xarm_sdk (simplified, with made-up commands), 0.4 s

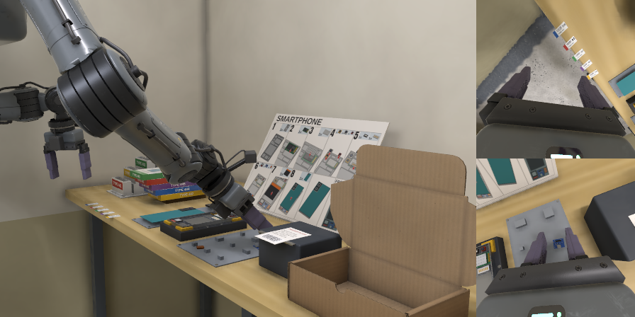R 495 -312 874, 68 -16 -71, -23 -97 0, 39. L 273 243 928, 12 3 -99, 59 -81 5, 94. Base. Camera -178 -1126 1180, 60 79 -15, 80 -60 0
right.set_servo_cartesian([495.1, -312.1, 873.7, 179.6, -44.4, -12.8])
right.set_gripper_position(349)
left.set_servo_cartesian([273.2, 243.3, 928.3, 177.3, -6.8, 36.5])
left.set_gripper_position(850)
base.move(0.0, 0.0, 0.0)

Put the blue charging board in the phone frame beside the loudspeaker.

right.set_servo_cartesian([495.4, -314.1, 856.8, 179.6, -44.3, -12.7])
left.set_servo_cartesian([273.0, 243.6, 928.3, 177.4, -6.8, 36.5])
base.move(-0.1, 0.1, 0.0)
